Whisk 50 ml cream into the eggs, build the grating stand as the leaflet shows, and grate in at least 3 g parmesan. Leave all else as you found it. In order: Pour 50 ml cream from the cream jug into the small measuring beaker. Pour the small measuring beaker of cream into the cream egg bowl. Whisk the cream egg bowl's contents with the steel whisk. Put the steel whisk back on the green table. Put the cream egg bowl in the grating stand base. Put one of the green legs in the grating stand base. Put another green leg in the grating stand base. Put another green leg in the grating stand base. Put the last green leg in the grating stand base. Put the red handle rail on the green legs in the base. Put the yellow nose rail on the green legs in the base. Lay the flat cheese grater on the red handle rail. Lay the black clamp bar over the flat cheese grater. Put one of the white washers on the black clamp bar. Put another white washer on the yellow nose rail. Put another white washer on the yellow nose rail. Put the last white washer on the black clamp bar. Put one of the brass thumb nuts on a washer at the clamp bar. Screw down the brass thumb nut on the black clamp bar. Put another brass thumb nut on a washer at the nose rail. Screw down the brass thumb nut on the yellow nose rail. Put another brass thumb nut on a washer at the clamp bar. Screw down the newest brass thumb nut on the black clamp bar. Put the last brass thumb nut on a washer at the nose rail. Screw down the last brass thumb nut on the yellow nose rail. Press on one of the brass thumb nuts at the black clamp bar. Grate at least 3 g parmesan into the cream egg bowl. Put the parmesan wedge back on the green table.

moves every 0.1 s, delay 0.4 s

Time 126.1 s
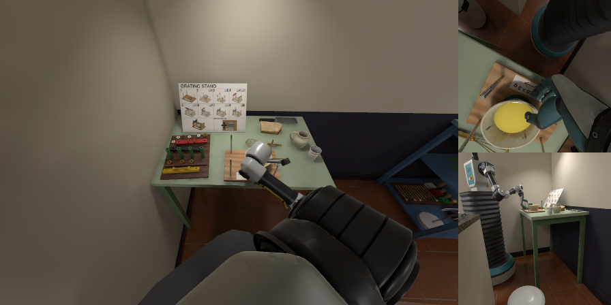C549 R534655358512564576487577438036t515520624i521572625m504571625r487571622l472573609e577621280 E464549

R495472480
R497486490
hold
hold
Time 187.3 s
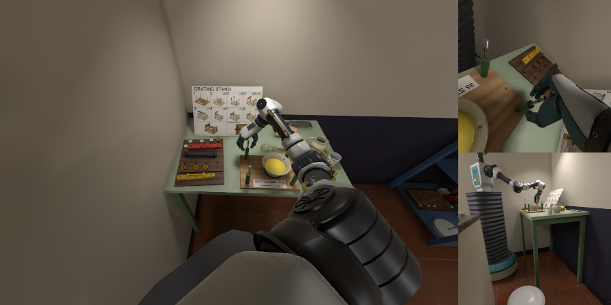C549 R524643385501600496403500477033t515523624i523571625m507571626r490540566l479539560e566601319 E464549

hold
hold
hold
hold
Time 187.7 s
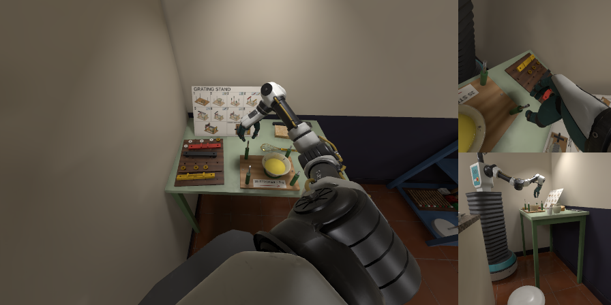C549 R524629385501600496403500477033t515523624i523571625m507571626r490540566l479539560e570595322 E464549

Rt500497501i500505501m500502500r500500501
Rt500486502i500516502m499511501r500498512l501499504
Rt500474501i499528501m499523502r498512541l501501525
Rt500470498i498527498m498528500r497546554l497524545
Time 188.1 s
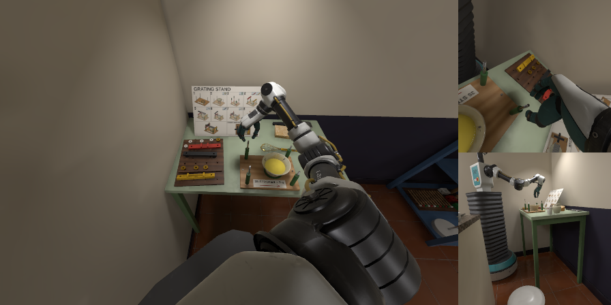C549 R524629385501600496403500477033t515523624i523571625m507571626r490540566l479539560e570595322 E464549

Rt500478497i498518496m498524498r497564541l492558539
Rr499554515l492562517
Rr501524500l497539498
Rm500502500r500510498l500516494
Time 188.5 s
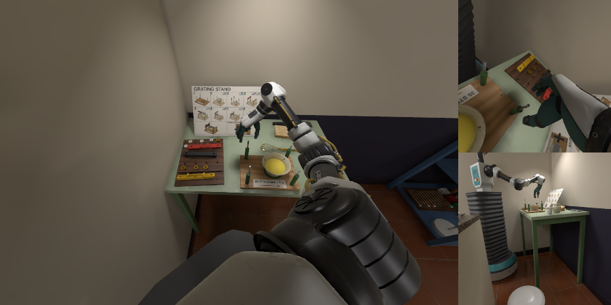C549 R524629385501600496403500477081t515499626i523598627m505592628r488551607l479540587e570595322 E464549

R498498501500501500500t500505501i500498500m500494500r500498499l501494503
R492498510499507497500t500511501i500491499m500488500r500491499l500495503
R483498521498512494500t500515501i500492499m500488500l500492504
R468502527498516492500t500513500i500494498m500488500r500489500l500490503
